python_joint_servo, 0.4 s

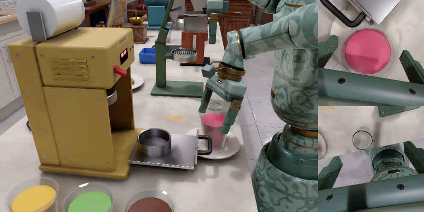R joints 126 2 -87 92 -104 113 -126, 407 64 255, 0 0 -100, 0 -100 0, 110. L joints -23 110 22 141 94 -82 121, 396 340 88, 26 14 -96, 50 -87 1, 110. Torso joints 236. Camera 433 1000 455, 15 -88 -45, -99 -16 -2
right.servo_j([2.195, 0.035, -1.521, 1.602, -1.811, 1.979, -2.207])
right.gripper.move(0.110)
left.servo_j([-0.394, 1.918, 0.388, 2.468, 1.643, -1.432, 2.118])
left.gripper.move(0.110)
torso.move(0.236)

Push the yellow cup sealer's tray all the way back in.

right.servo_j([2.196, 0.034, -1.522, 1.600, -1.811, 1.979, -2.207])
left.servo_j([-0.108, 1.757, 0.300, 2.470, 1.848, -1.623, 1.917])
left.gripper.move(0.068)
